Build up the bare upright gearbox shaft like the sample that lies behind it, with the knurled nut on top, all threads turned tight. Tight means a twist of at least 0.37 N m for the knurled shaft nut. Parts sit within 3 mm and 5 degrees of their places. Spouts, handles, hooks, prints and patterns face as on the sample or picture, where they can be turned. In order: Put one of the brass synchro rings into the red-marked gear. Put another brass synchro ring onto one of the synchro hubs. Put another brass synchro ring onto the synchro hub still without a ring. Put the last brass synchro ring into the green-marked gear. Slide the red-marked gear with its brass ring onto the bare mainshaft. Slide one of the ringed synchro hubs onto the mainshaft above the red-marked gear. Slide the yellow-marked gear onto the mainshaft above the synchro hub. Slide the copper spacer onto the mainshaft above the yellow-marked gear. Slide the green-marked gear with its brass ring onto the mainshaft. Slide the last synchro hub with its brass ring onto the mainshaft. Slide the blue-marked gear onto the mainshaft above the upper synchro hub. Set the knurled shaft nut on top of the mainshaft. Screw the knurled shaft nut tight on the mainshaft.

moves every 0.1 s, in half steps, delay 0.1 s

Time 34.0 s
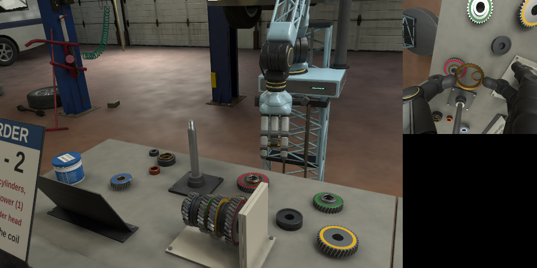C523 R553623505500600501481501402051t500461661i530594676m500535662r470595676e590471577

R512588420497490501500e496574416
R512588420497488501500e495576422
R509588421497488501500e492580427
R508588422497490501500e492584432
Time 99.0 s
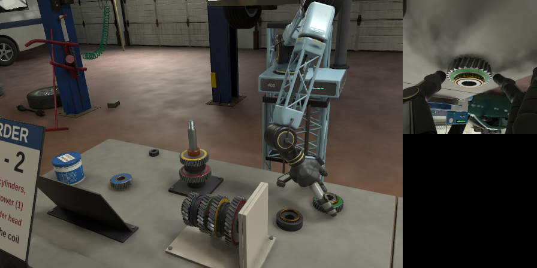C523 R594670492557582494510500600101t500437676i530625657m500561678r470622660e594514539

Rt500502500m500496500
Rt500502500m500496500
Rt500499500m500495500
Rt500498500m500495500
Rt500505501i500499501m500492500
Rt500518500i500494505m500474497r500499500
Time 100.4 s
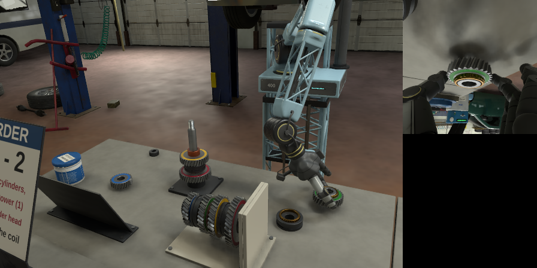C523 R593662492557582494511500599088t500442676i530607670m500553678r470603673e594509542

R432408529501518498500i500492505r500505497
R413420535501522498500
R405428537500524500500
R404434539500526500500
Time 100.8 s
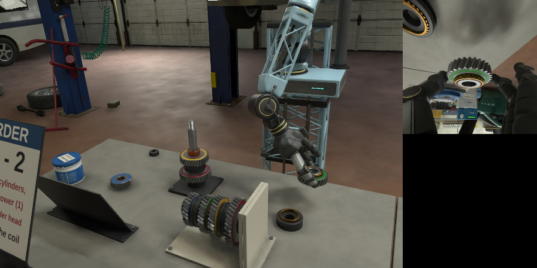C523 R578645498556582486524500597088t500442676i530599675m500553678r470606672e590495551

R407434538500526500500e469460540
R404436539501526498500
R405436537500524500500
R404436539500524500500
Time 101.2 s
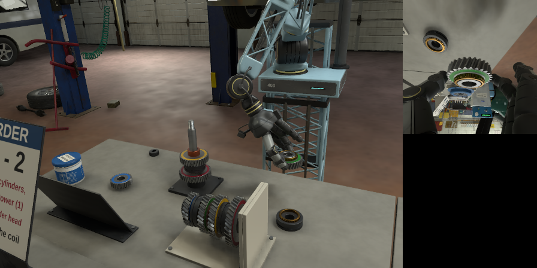C523 R559632505552582476542500591088t500442676i530598675m500553678r470607671e583486560

R404432539500526500500
R406434540500526500500
R406434540500526500500
R407434538500526500500
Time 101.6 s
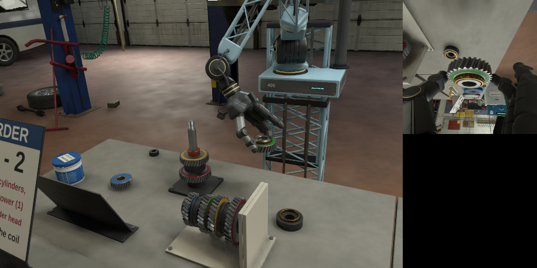C523 R539620512547582467558500582088t500442676i530598676m500553678r470607671e577479570

R405434537500526500500
R407436538500524500500
R406436540500526500500e483484527
R404438539500526500500e484486525
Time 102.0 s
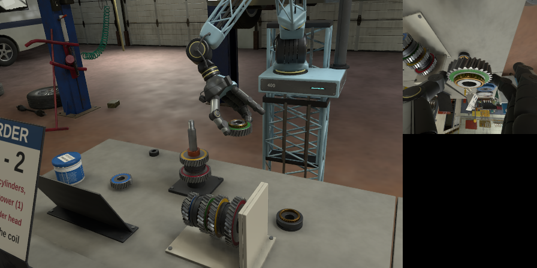C523 R520607520540582459572500570088t500442676i530598676m500553678r470607671e572473578

R405442537500526500500
R398456541500526500500
R396474541500526500500
R404492539500524500500
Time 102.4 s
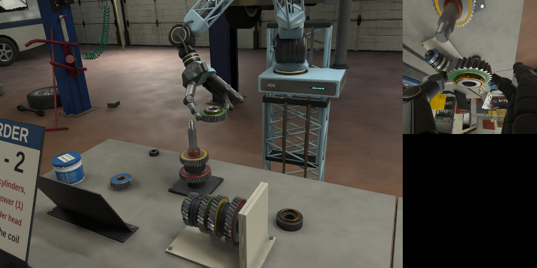C523 R499597527532582452583500555088t500442676i530598676m500553678r470607671e568471582

R418504533500520500500
R441508525499514502500
R461504518499510502500
R480500507
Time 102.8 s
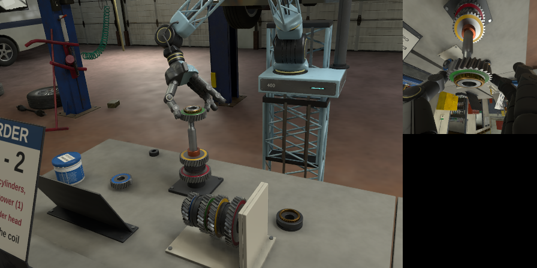C523 R484599533526582449590499544088t500442676i530598676m500553678r470607671e559474582

hold
hold
hold
hold
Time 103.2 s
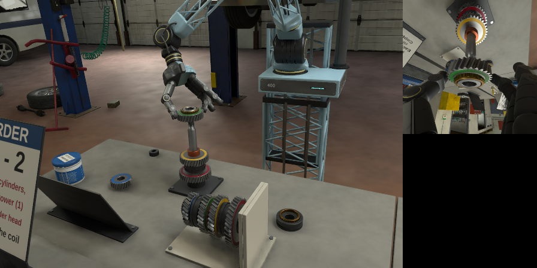C523 R482599534525582448590500543088t500442676i530598676m500553678r470607671e558475581

hold
hold
R504494502
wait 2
R499496502
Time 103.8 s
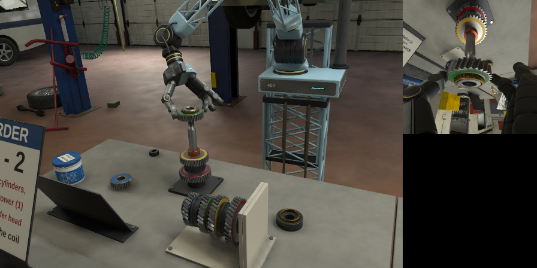C523 R482599534525582448590500543088t500442676i530598676m500553678r470607671e558475582

hold
R499502502
R499514502
R499526502
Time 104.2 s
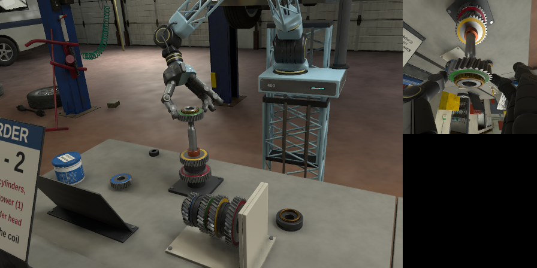C523 R482599534525582448590500543088t500442676i530598676m500553678r470607671e558475581

R499530502
R499526502
R500526504
R501528503
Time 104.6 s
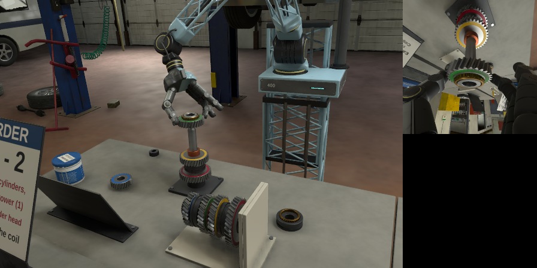C523 R482606534525582448590500543088t500442676i530598676m500553678r470607671e556478579

R502528501
R500530500
R501536503
R499548502e484530475
